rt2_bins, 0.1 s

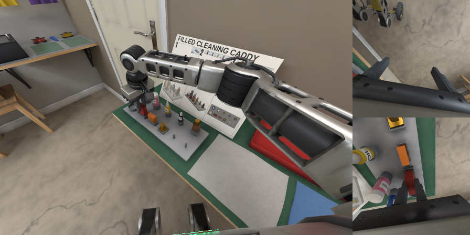R 508 110 65, 12 13 -98, -70 72 2, 19. L 273 419 206, 0 0 -100, 0 100 0, 110. Base. Head -5 48. Camera 119 -7 415, 67 -6 -74, -9 -100 0

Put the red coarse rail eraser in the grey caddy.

0 128 128 126 128 128 128 222 128 128 128 128 128 128 0 128 128 128 128 128
